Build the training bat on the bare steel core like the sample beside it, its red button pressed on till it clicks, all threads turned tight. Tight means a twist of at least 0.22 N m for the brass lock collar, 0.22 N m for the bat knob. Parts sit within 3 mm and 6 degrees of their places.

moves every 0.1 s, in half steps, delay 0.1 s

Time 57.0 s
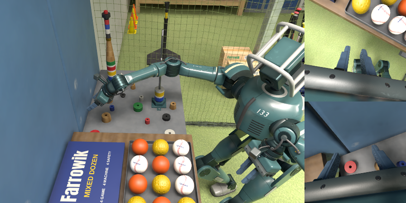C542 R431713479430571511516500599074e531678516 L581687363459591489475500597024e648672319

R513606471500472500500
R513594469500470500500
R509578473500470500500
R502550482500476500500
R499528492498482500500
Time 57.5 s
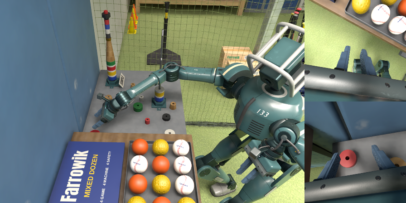C542 R433739473429571495492499600074e532689520 L581687363459591489475500597024e648672319

R498510496
hold
hold
hold
R495500487
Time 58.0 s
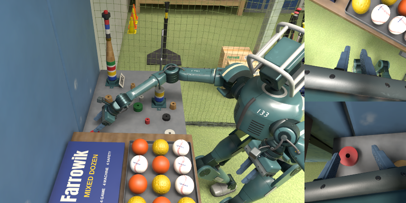C542 R433743472430571489484500599074e532691521 L581687363459591489475500597024e648672319

R492502477
R489510469
R489520469
R492538477
R497550490
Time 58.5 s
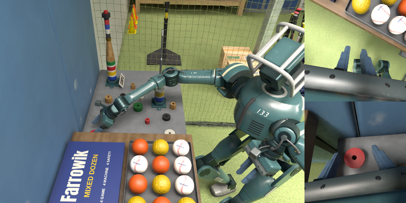C542 R431744467430571489484500599074e531693514 L581687363459591489475500597024e648672319

R500548498
R500534498
R500516500
hold
hold
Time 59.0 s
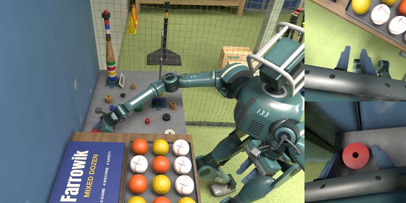C542 R431754465430571489484500599074e531698509 L581687363459591489475500597024e648672319

R500500500500500500467
hold
hold
hold
hold
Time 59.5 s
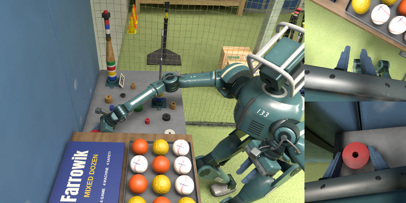C542 R431754465430571489484500599055e531698510 L581687363459591489475500597024e648672319

hold
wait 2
R500484500
R498464504500502500500
R491434515500510500500
R484412525500518500500
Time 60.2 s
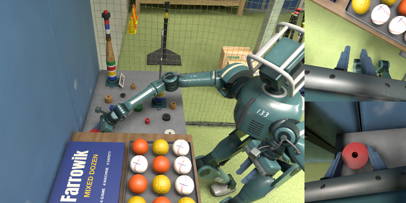C542 R431753465430571489484500599055e531696510 L581687363459591489475500597024e648672319

R479398534500528500500
R480394540500532500500
R489388533500528500500
R502384522500522500500
R513384507502514502500
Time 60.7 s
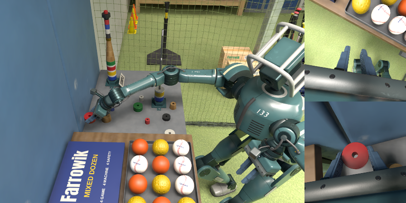C542 R426729473430571504505500600055e530684508 L581687363459591489475500597024e648672319

R522386498502510502500
R531390491e505442507
R536388485e509440507
R540392484500502500500
R544394482500504500500
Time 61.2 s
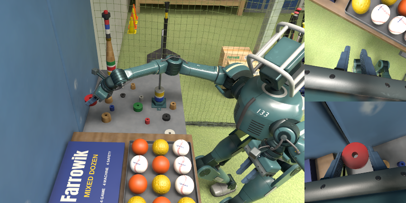C542 R432696472430570511515500599055e531670510 L581687363459591489475500597024e648672319

R548394480500506500500
R550396483
R555398487500504500500
R559400494
R562402500500498500500
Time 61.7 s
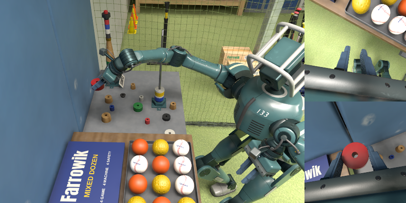C542 R445669468430570514519500598055e535657509 L581687363459591489475500597024e648672319

R566404506500492500500
R569408517500486500500
R570414525500478498500
R570418529498470498500
R569422533498466500500
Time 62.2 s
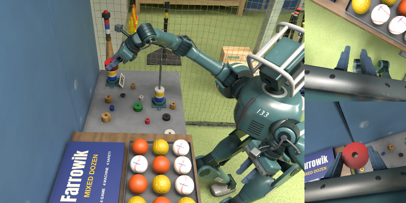C542 R461647470429570509512500599055e541646517 L581687363459591489475500597024e648672319

R565430534500462500500
R561438534500460500500
R549452531500462500500
R538464526500466500500
R523476516500474500500
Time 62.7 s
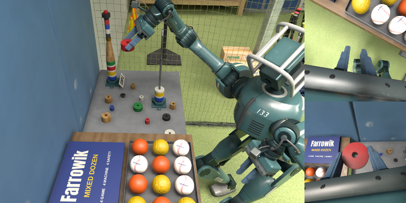C542 R479627480431570483476500597055e548643530 L581687363459591489475500597024e648672319

R511486507500484500500
R504494500500492500500
R502498500
hold
hold
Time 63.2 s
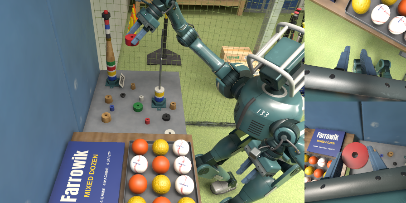C542 R482624482434571473462500593055e549644533 L581687363459591489475500597024e648672319

hold
B500497497
B501492493
B502485488
B503479483
B503474478
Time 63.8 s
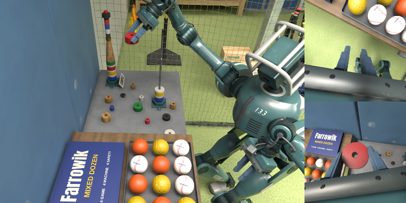C542 R482624487434571475464500593055e549644537 L578687366459591490477500597024e644672321

B504470475
B504466472
B504464470
B504463469
B504463469
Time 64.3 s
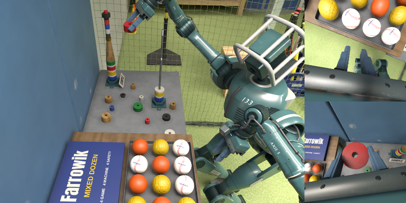C542 R478624513432571480472500596055e549644560 L565687384458591494485500599024e625672336

B504465471
B504467472
B504470475
B503473478
B502478482
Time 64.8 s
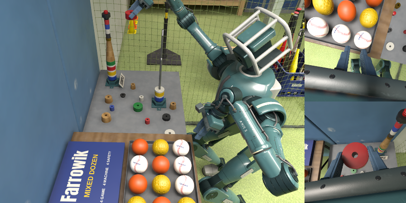C542 R477624547430571488483500598055e553644585 L549687409458591498495500600024e604672355

B502484486
B502490491
hold
hold
hold
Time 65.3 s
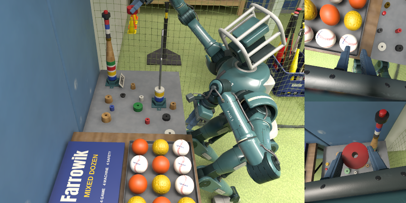C542 R478624563430571491488500599055e555644595 L543687423458591500501500600024e596672363

hold
hold
R504484498500498500500
R506470497500494500500
R517462492500486500500
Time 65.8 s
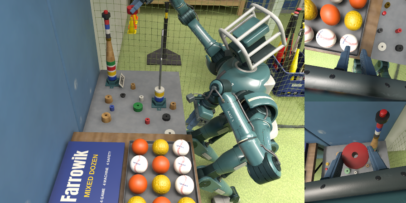C542 R478623563430571491487500599055e555643594 L543687422458591500501500600024e596672363

R523466486500480500500
R534470481500472502500
R538476478500464500500
R540486478500462500500
R540492476500462500500
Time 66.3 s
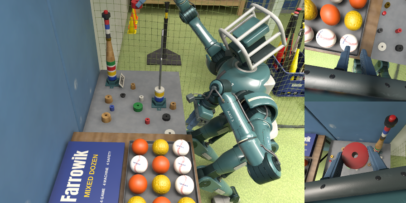C542 R484615560432570479471500596055e556640592 L543687422458591500501500600024e596672363

R540496476500462500500
R541498474500460500500
R539500474500460500500
R538502476500462498500
R539504474500462498500
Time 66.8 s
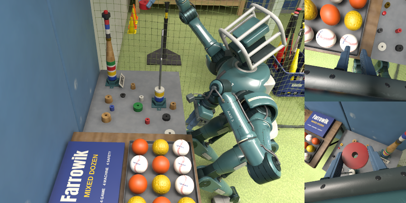C542 R495614552445570455436499577055e556642594 L543687422458591500501500600024e596672363

R539506474500460500500
R541508474500460500500e503506508
R541508474500462500500e505504509
R541510474500462500500e499508506
R539512472500460500500
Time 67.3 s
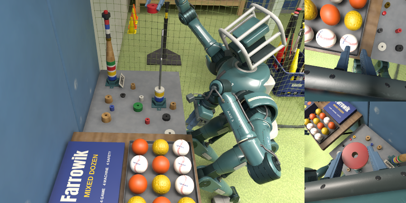C542 R506616546464571439414500551055e556643596 L543687422458591500501500600024e596672363

R539516472500460498500
R539518470500462498500
R541522468500462500500
R541526466498462500500
R537534465500466500500
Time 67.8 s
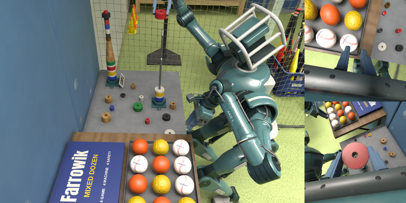C542 R516620538487571431402500518055e553647596 L543687422458591500501500600024e596672363

R531540467500472500500
R521540474500482500500
R510534483
R503518492500496500500
hold
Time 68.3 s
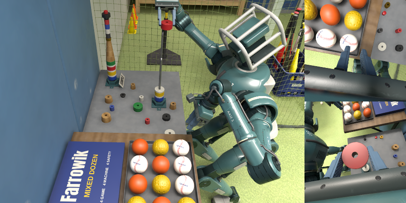C542 R523630530502571429400500497055e550654598 L543687422458591500501500600024e596672363

hold
hold
R498500502
R493500505
R491502509
R491502509
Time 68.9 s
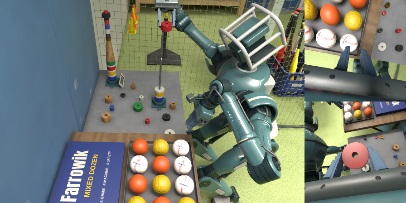C542 R523631530503571430400499496055e550655598 L543687422458591500501500600024e596672363

R491500509
R491500509
R491500507
R493502507498502498500
R493502507
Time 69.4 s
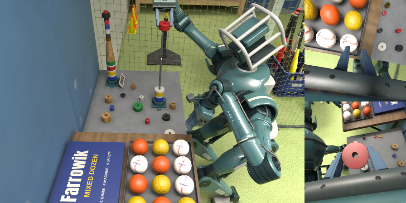C542 R520631533503571430400500496055e550655598 L543687422458591500501500600024e596672363

R493502507500500500500
R496506504
R500510500
R502510500
R500510502
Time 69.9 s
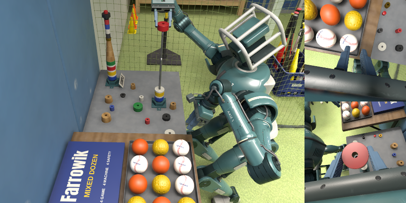C542 R519633534503571430400500496055e550656599 L543687422458591500501500600024e596672363

R500512500
R500510500
hold
hold
R500514500
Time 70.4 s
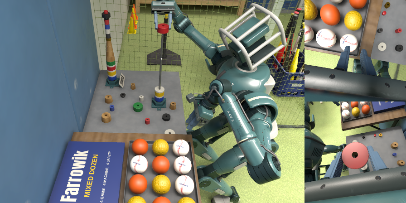C542 R519635534503571429400500496055e550658600 L543687422458591500501500600024e596672363

R500532500
R502556500e517534532
R502576498
R502594498
R502604498
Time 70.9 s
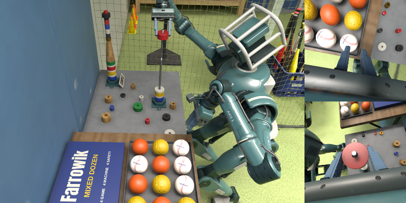C542 R519646534502571429400500496055e553665606 L543687422458591500501500600024e596672363

R502608498
R502608498
R502606498
R504606498
R504608498e542528526
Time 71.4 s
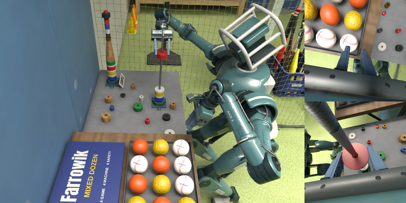C542 R519674533502571429400500496054e562679615 L543687422458591500501500600024e596672363

R502608498e540522524
R502608500
R502608500
R504608498
R502604496
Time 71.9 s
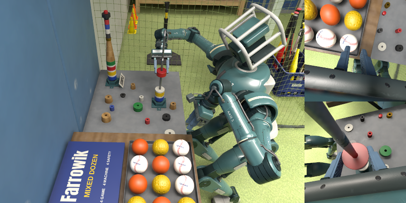C542 R520700533502571429400499497054e571686621 L543687422458591500501500600024e596672363

R504592498
R504574498
R506554497
R506534497500498496520
R507518495
